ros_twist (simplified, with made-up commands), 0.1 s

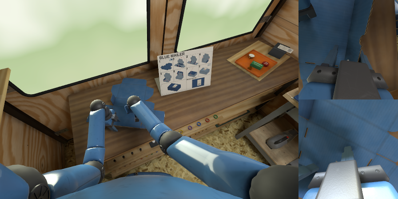R 577 123 19, 31 17 -94, 49 -87 0, 0. L 460 214 28, -5 -26 -97, -99 12 2, 60. Base. Head 0 56. Camera 99 -1 860, 56 0 -83, 0 -100 0

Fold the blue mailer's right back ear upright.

right_twist: {linear: {x: 0.000, y: 0.000, z: 0.000}, angular: {x: 0.00, y: 0.00, z: 0.00}}
right_gripper: {position: 0.000}
left_twist: {linear: {x: 0.080, y: -0.011, z: -0.009}, angular: {x: 0.00, y: 0.00, z: 0.00}}
left_gripper: {position: 0.060}
cmd_vel: {linear: {x: 0.000, y: 0.000}, angular: {z: 0.00}}
head: {pan: 0.00, tilt: 0.00}
